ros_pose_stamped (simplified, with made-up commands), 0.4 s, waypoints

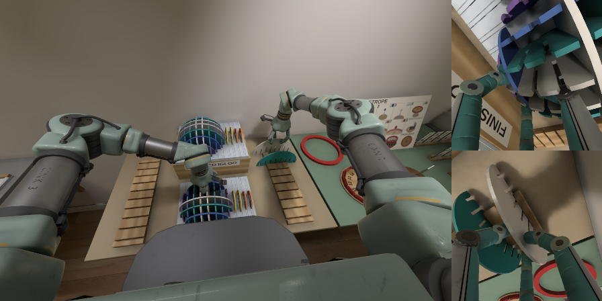R 646 -340 111, 0 -1 -100, 50 -87 1, 26, tips 0 -30 146, 3 2 144, -26 15 146. L 432 45 93, 14 0 -99, -99 0 -14, 31, tips 0 10 147, 26 -16 147, -26 -15 146. Base. Camera 105 -10 684, 65 -7 -76, -11 -99 0
right_pose: {position: {x: 0.6456, y: -0.3405, z: 0.1106}, orientation: {x: 0.966, y: 0.259, z: 0.001, w: 0.003}}
right_gripper: {position: 0.0265}
right_thumb: {thumb_x: 0.0000, thumb_y: -0.0300, thumb_z: 0.1460}
right_index: {index_x: 0.0030, index_y: 0.0016, index_z: 0.1441}
right_middle: {middle_x: -0.0263, middle_y: 0.0151, middle_z: 0.1463}
left_pose: {position: {x: 0.4320, y: 0.0451, z: 0.0927}, orientation: {x: -0.706, y: 0.705, z: -0.049, w: 0.047}}
left_gripper: {position: 0.0315}
left_thumb: {thumb_x: 0.0000, thumb_y: 0.0102, thumb_z: 0.1468}
left_index: {index_x: 0.0261, index_y: -0.0156, index_z: 0.1470}
left_middle: {middle_x: -0.0265, middle_y: -0.0152, middle_z: 0.1462}
base: {forward: 0.0000, left: 0.0000, turn_left: 0.000}

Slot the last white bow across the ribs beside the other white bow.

right_pose: {position: {x: 0.6455, y: -0.3403, z: 0.1255}, orientation: {x: 0.966, y: 0.259, z: 0.001, w: 0.003}}
right_gripper: {position: 0.0113}
right_thumb: {thumb_x: 0.0000, thumb_y: -0.0274, thumb_z: 0.1452}
right_index: {index_x: 0.0005, index_y: 0.0000, index_z: 0.1426}
right_middle: {middle_x: -0.0245, middle_y: 0.0151, middle_z: 0.1463}
left_pose: {position: {x: 0.4334, y: 0.0452, z: 0.1024}, orientation: {x: -0.706, y: 0.705, z: -0.049, w: 0.047}}
left_gripper: {position: 0.0400}
left_thumb: {thumb_x: 0.0000, thumb_y: 0.0282, thumb_z: 0.1468}
left_index: {index_x: 0.0241, index_y: -0.0136, index_z: 0.1470}
left_middle: {middle_x: -0.0245, middle_y: -0.0142, middle_z: 0.1472}
